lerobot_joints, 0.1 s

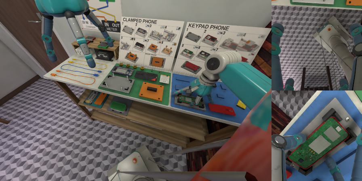R joints -18 8 16 110 13 -95 31, 220 -422 31, 1 0 -100, 67 -74 1, 50, tips 0 -32 123, 92 0 112, 0 31 123, -92 0 112. L joints 85 13 -74 80 -96 88 -8, 416 -47 302, 0 0 -100, 0 -100 0, 126, tips 0 73 123, 73 0 123, 0 -73 123, -73 0 123. Torso joints 680. Base. Camera 141 -40 417, 55 -33 -77, -52 -85 0
{"right_j1.pos": -18.3, "right_j2.pos": 7.9, "right_j3.pos": 15.8, "right_j4.pos": 110.5, "right_j5.pos": 12.8, "right_j6.pos": -95.1, "right_j7.pos": 31.0, "right_grip.pos": 40, "right_thumb_x.pos": 0.0, "right_thumb_y.pos": -32.2, "right_thumb_z.pos": 122.9, "right_index_x.pos": 92.2, "right_index_y.pos": 0.0, "right_index_z.pos": 112.1, "right_middle_x.pos": 0.0, "right_middle_y.pos": 31.4, "right_middle_z.pos": 123.4, "right_ring_x.pos": -92.1, "right_ring_y.pos": 0.0, "right_ring_z.pos": 112.1, "left_j1.pos": 84.8, "left_j2.pos": 13.0, "left_j3.pos": -74.2, "left_j4.pos": 79.7, "left_j5.pos": -95.8, "left_j6.pos": 87.8, "left_j7.pos": -7.6, "left_grip.pos": 100, "left_thumb_x.pos": 0.0, "left_thumb_y.pos": 72.7, "left_thumb_z.pos": 123.1, "left_index_x.pos": 72.8, "left_index_y.pos": 0.0, "left_index_z.pos": 123.1, "left_middle_x.pos": 0.0, "left_middle_y.pos": -72.8, "left_middle_z.pos": 123.1, "left_ring_x.pos": -72.8, "left_ring_y.pos": 0.0, "left_ring_z.pos": 123.1, "t1.pos": 679.9, "forward.pos": 0.0, "left.pos": 0.0, "turn_left.pos": 0.0}

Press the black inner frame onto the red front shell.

{"right_j1.pos": -18.3, "right_j2.pos": 8.1, "right_j3.pos": 16.0, "right_j4.pos": 111.7, "right_j5.pos": 13.1, "right_j6.pos": -96.4, "right_j7.pos": 31.1, "right_grip.pos": 40, "right_thumb_x.pos": 0.0, "right_thumb_y.pos": -32.0, "right_thumb_z.pos": 122.9, "right_index_x.pos": 94.2, "right_index_y.pos": 0.0, "right_index_z.pos": 110.1, "right_middle_x.pos": 0.0, "right_middle_y.pos": 31.3, "right_middle_z.pos": 123.1, "right_ring_x.pos": -96.1, "right_ring_y.pos": 0.0, "right_ring_z.pos": 108.1, "left_j1.pos": 84.8, "left_j2.pos": 13.0, "left_j3.pos": -74.2, "left_j4.pos": 79.7, "left_j5.pos": -95.8, "left_j6.pos": 87.8, "left_j7.pos": -7.6, "left_grip.pos": 100, "left_thumb_x.pos": 0.0, "left_thumb_y.pos": 72.7, "left_thumb_z.pos": 123.1, "left_index_x.pos": 72.8, "left_index_y.pos": 0.0, "left_index_z.pos": 123.1, "left_middle_x.pos": 0.0, "left_middle_y.pos": -72.8, "left_middle_z.pos": 123.1, "left_ring_x.pos": -72.8, "left_ring_y.pos": 0.0, "left_ring_z.pos": 123.1, "t1.pos": 679.9, "forward.pos": 0.0, "left.pos": 0.0, "turn_left.pos": 0.0}
